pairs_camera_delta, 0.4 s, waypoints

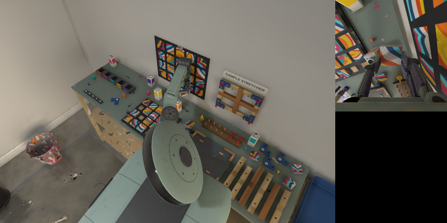R 112 -133 1429, 4 64 77, 88 -38 27, 49. Base. Camera 1162, -4 -64 -77

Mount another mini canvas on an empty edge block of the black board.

position x=-49 y=+62 z=-49 rotation rx=+0.9 ry=+16.7 rz=+19.5 grip=-7 | base forward=+0 left=+0 turn_left=+0.0
